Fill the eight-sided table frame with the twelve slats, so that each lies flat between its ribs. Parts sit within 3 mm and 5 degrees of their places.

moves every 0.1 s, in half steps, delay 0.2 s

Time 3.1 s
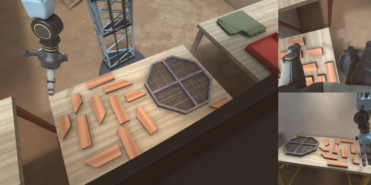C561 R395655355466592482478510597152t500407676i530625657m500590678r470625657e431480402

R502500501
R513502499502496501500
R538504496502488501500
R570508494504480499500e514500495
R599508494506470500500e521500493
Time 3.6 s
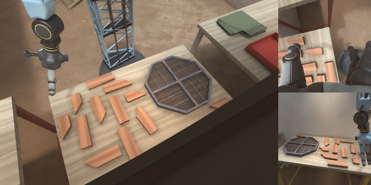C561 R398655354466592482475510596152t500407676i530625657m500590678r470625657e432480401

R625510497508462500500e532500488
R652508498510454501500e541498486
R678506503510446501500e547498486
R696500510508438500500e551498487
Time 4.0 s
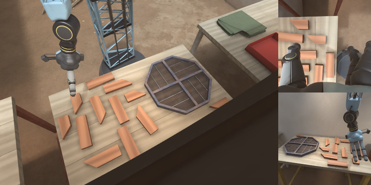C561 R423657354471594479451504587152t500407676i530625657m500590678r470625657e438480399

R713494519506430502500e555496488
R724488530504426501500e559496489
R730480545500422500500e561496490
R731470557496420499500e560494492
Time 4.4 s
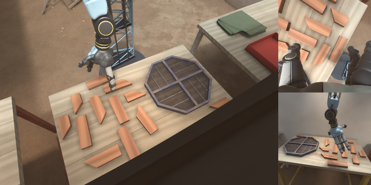C561 R466656357482594472416500554152t500407676i530625657m500590678r470625657e451479396

R727462571494420498500e562494494
R720454581491422495500e559496497
R711448591489422495500e554496500
R695442599485426494500e550496499
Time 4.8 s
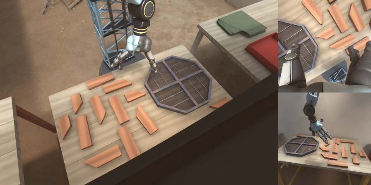C561 R513648371501593463400500500152t500407676i530625657m500590678r470625657e465478395

R675440604484430491500e548498501
R654438604484436489500e541498503
R632440601486444490500e534500503
R609446592486452490500e529500502
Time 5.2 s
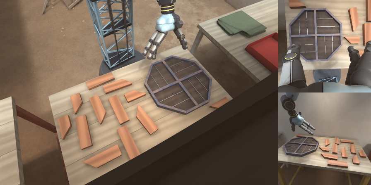C561 R551635392524588459413501451152t500407676i530625657m500590678r470625657e477476396

R586452580488460491500e523502500
R563462565490470491500e516502500
R543472547494478492500e509504498
R524486527497488495500
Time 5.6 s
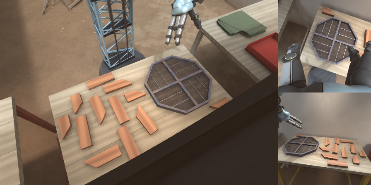C561 R571624409540583461431499428152t500407676i530625657m500590678r470625657e484475397

hold
R501500502
R500500500501500498500
hold
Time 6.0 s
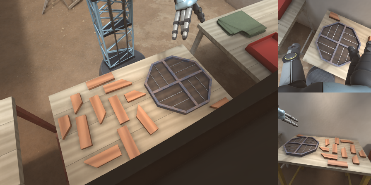C561 R574623413544581462435500424152t500407676i530625657m500590678r470625657e485475397

B500500499
B503500492
B509500478
R499500498 B516499462
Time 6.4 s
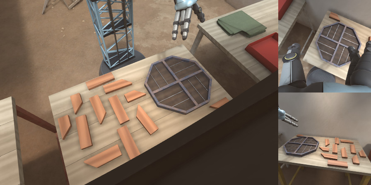C561 R573622412544581461434500425152t500407676i530625657m500590678r470625657e484476397

R498502493 B521499448
B525499439
B528498433
B529498430
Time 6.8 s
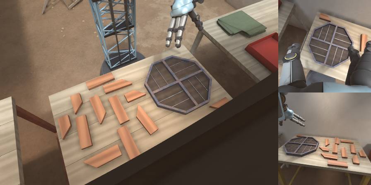C561 R562623391539581456425500434152t500407676i530625657m500590678r470625657e472476388

R498500498 B528498433
B525499441
B520499451
B514499464
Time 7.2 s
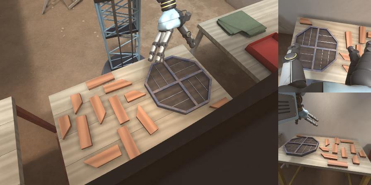C561 R542623364530581449414500450152t500407676i530625657m500590678r470625657e453475379

R502500502 B508500479
hold
R504500503
hold
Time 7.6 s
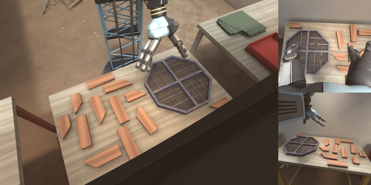C561 R534623356526581448410500456152t500407676i530625657m500590678r470625657e446476377

hold
hold
E505506
E517520
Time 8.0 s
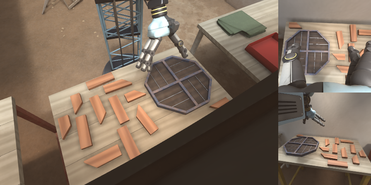C561 R534623356526581447410500456152t500407676i530625657m500590678r470625657e446476377

E527533
E527532
hold
hold
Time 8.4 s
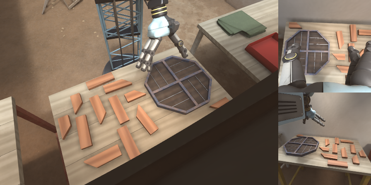C561 R535623356526581447410500456152t500407676i530625657m500590678r470625657e446476377

hold
hold
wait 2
R496502500500502500500
R482510504500508500500t500504500m500496500
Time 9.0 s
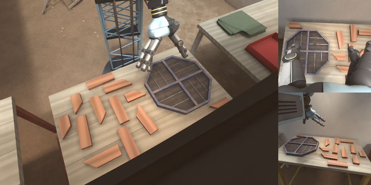C561 R535623356526581447410500456152t500407676i530625657m500590678r470625657e446476377

R462520507500516500500t500507500m500493500
R438532509500528500500t500510500m500490500
R420540512500536500500t500511500m500490500
R414546514500538502500t500510499m500490499
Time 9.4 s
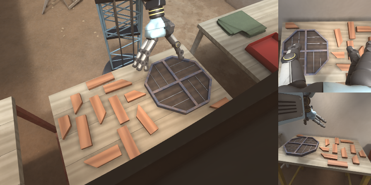C561 R527627357520581445406500466146t500414676i530625657m500583679r470625657e443480375

R412546514500538502500t500508499m500489499e466562483
R412546514500540502500t500507499m500489499e462566483
R412546514500540502500t500506500m500489500
R412548514500540502500t500507500m500489500
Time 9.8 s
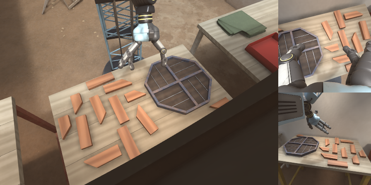C561 R509636360504581442400500493122t500425676i530625657m500570678r470625657e435493371

R414548512500540502500t500507500m500489500
R412546512500540502500t500508500m500489500
R412546512500540502500t500509500m500488500e456556503
R412546514500540502500t500509500m500488500e452556507
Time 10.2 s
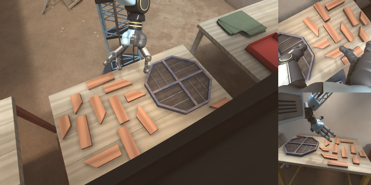C561 R491646363488582443402500521102t500432676i530625657m500557678r470625657e427504370

R412546514500540502500t500509500m500489500e452550509
R412544512500540502500t500509500m500495500e452546513
R412546512502540502500t500509500m500496500e448546519
R412546512502540502500t500509500e447546523
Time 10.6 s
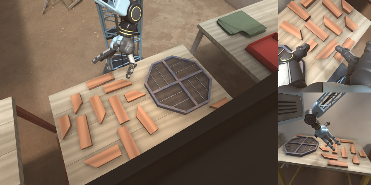C561 R472655365472582449412499548080t500441676i530625657m500545678r470625657e416515373

R412546512500538502500t500509500
R412544512500538502500t500502500m500496500
R412546512502538500500t500509499i500495504m500484498r500495504
R414546510502538500500t500502500i500500501m500501500r500500501
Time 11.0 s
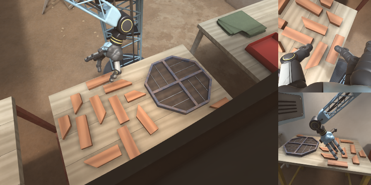C561 R453665368458582460429498570069t500450676i530625657m500543678r470625657e405524378

R420546510500536500500t500505500
R442542507500526502500t500502500m500509501e464534523
R468536505500516500500
R486522502
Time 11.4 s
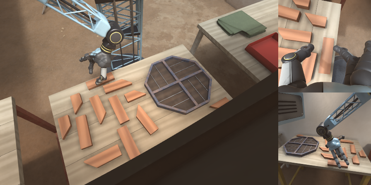C561 R437675370450582472448498585065t500454676i530624658m500542678r470624658e396530384

R494510500500502500500
R498504500
hold
hold
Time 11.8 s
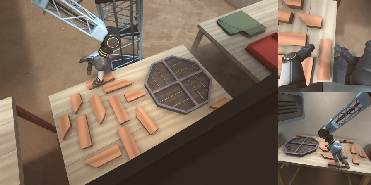C561 R435678370449582473451498587065t500454676i530624657m500543678r470624657e395533385

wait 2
R500520504500502500500
R498540508500504500500
R498550508
R498548504
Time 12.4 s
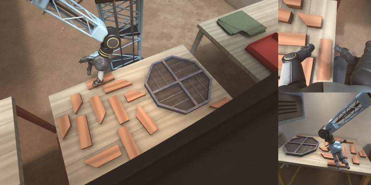C561 R435681371449582474452498587065t500454676i530624657m500543678r470624657e395537384

R498540504
R500532502
R500518500
hold
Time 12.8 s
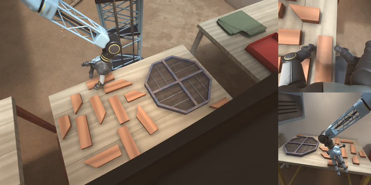C561 R435690372449582474452498588065t500454676i530624657m500543678r470624657e396545383

hold
Rt500502500m500498500
Rt500505500m500495500
Rt500508500m500492500
Rt500511500m500489500
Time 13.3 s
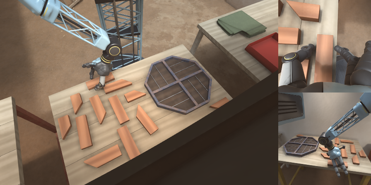C561 R435691372449582474452498588064t500455676i530624657m500542678r470624657e396545383

Rt500502500m500497500
Rt500509498i500496503m500485496r500496503
Rt500518495i500493506m500470490r500493506
Rt500526492i500492506m500461485r500492506
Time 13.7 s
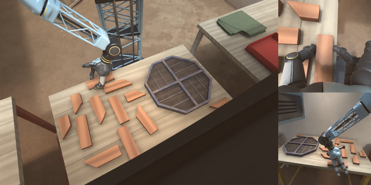C561 R435691372449582474452498588052t500461676i530623658m500536678r470623658e396545383

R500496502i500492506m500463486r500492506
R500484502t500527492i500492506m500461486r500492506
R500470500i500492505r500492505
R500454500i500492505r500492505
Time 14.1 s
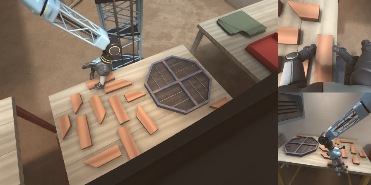C561 R435690372449582474452498588049t500462675i530614665m500535677r470614665e396544383

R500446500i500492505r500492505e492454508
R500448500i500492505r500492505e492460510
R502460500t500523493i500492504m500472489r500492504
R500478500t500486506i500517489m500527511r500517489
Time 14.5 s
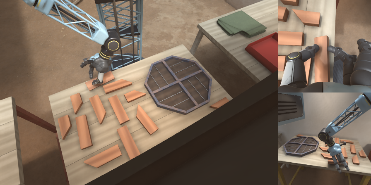C561 R434680372449582474452498588000t500482670i530605671m500503667r470605671e394536385

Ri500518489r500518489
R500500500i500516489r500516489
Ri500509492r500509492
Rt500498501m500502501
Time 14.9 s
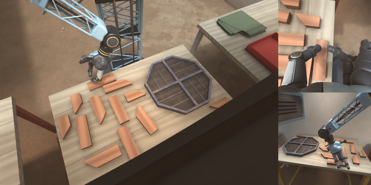C561 R434677372449582474452498588031t500472675i530618662m500526677r470619662e394533385

R504500496500502500500t500498500m500503501
R512502492500504500500t500495499m500506500
R514502490t500491500m500509500
R510502492500502502500t500489500m500511500
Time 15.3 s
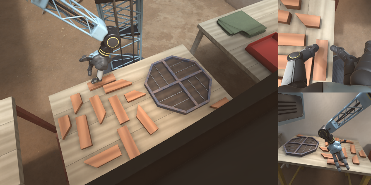C561 R435678371449582475453498588040t500468676i530624657m500530678r470624657e395534385

R504500496t500490500m500510500
hold
hold
R500500500
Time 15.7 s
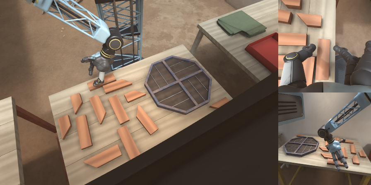C561 R437678370448582476454497589061t500457676i530624657m500542678r470624657e396534383

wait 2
R500520500
R502540500
R502552500
R502548500
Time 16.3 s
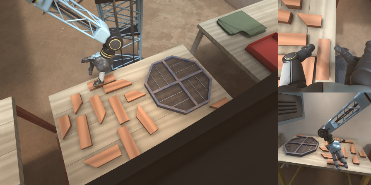C561 R437680370448582476454497589064t500455676i530624657m500543678r470624657e397538382

R500540500
R500530500
R500518500
hold
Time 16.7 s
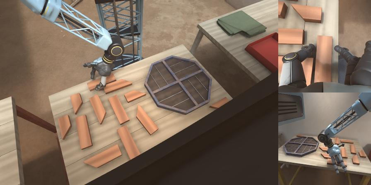C561 R437690370448582476454497589064t500455676i530624657m500543678r470624657e399545381

hold
Rt500502500m500498500
Rt500505500m500495500
Rt500509500m500491500
Rt500511500m500489500
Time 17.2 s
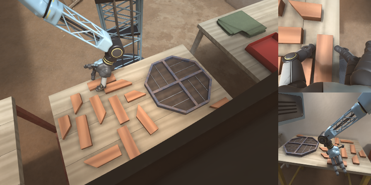C561 R437691370448582476454497589063t500456676i530624657m500542678r470624657e399546381

Rt500503499m500496499
Rt500510498i500496504m500484496r500496504
Rt500519494i500494505m500469490r500494505
Rt500526492i500493506m500461485r500493506
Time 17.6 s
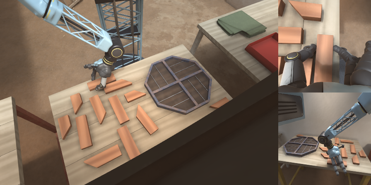C561 R437691370448582476454497589052t500461676i530624657m500537678r470624657e399546381

R500496500i500492506r500492506
R500484500t500527492i500492506m500461485r500492506e490488506
R500470500i500492506r500492506
R500454500i500492505r500492505
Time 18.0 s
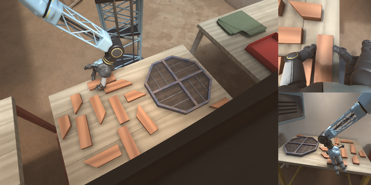C561 R437690370448582476454497589049t500463675i530615665m500535677r470615665e398545382

R502448500i500492505r500492505
R502448500i500492505r500492505
R500460502i500492505r500492505
R500476500i500492504r500492504
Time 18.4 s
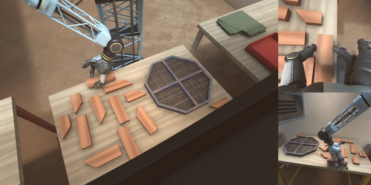C561 R437680370448582475454497589049t500463675i530606671m500535677r470606671e397537383

hold
hold
Ri500496502r500496502
R502498500
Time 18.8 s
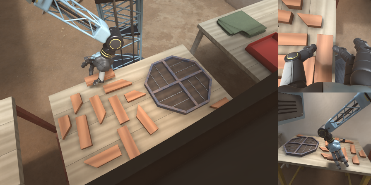C561 R437678370448582475454497589049t500463675i530598675m500535677r470598675e397534383

R518490500500496500500
R540484495500490500500
R570488490502480500500e541508469
R594496488502472500500
R606500488500468500500
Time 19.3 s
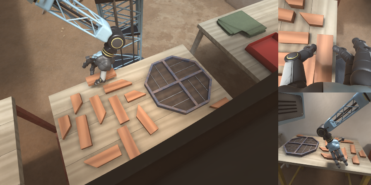C561 R442676369449582473450497587049t500463675i530595677m500535677r470595677e401534379

R610500488500468502500
R610500488500468502500e583524452
R608498486500468500500
R608498486500468500500
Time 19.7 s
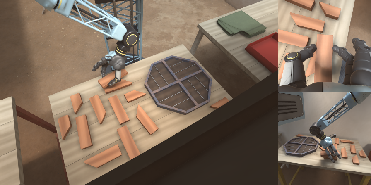C561 R464675366455581463432496573049t500463675i530594677m500535677r470594677e418538368

R608498486500468500500
R610500486500468500500
R608500486500468500500e583508472
R608500486500468500500e581506474
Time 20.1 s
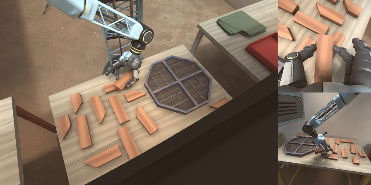C561 R487675363464581453417495556049t500463675i530594677m500535677r470594677e436540361

R608500486500466500500e578504478
R608498486500466500500e580500482
R606498486500468500500e580498486
R608498486500468500500e578496488
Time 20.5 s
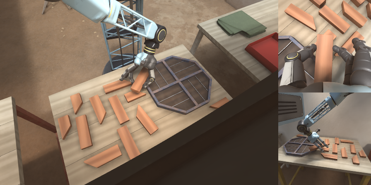C561 R509676360475581446406495535049t500463675i530594677m500535677r470594677e453541356

R608498486500468500500e574498492
R608498486500468500500
R606498486500466500500
R608498486500466500500
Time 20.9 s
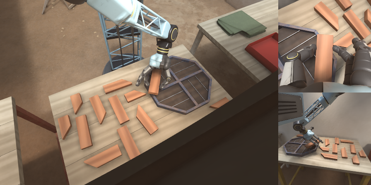C561 R532676357487580442401494513049t500463675i530594677m500535677r470594677e470541354

R608498486498468500500
R608498486500468500500e560494503
R606498486500466500500
R606498484500466498500
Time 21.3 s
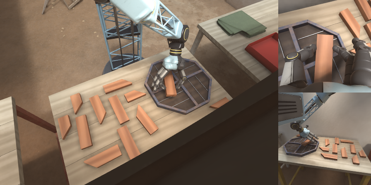C561 R555675354500579439401493490049t500463675i530594677m500535677r470594677e485539354

R606498484500468498500
R604500486500468500500
R594504486500470500500
R568510490500478498500
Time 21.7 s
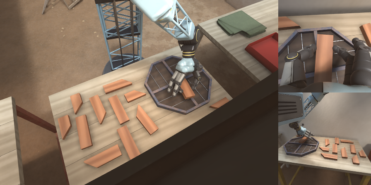C561 R577675351514579441406492467049t500463675i530594677m500535677r470594677e497537356

R540516493500488498500e516514500
R516514498500494500500e504518498
R506506498e502510498
R502502498
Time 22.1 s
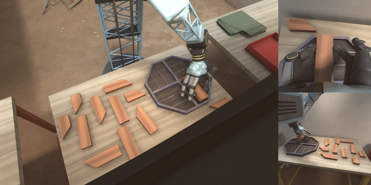C561 R590678349522579443411492455049t500463675i530594677m500535677r470594677e502539357

hold
hold
R500500502
hold
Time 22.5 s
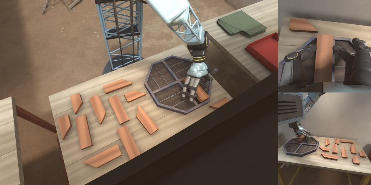C561 R591679349522579443411492454049t500463675i530594677m500535677r470594677e502539357

hold
hold
R498500500500498500500
R496502502
hold
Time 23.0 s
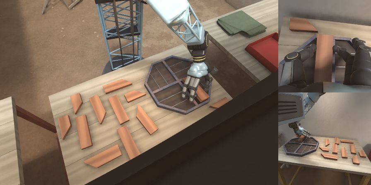C561 R591679349522579443411492454049t500463675i530594677m500535677r470594677e502539357

R498502500
R500502500
R498506500
R498508500
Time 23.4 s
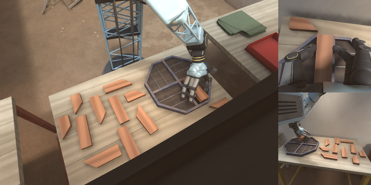C561 R590679349523579443412492454049t500463675i530594677m500535677r470594677e502540357

R498510500
R498512500
R498512502
R498512502
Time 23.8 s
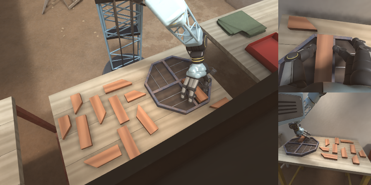C561 R590682349523579443412492454049t500463675i530594677m500535677r470594677e502542357

R500512500
R500510500
R500506500
R498504502
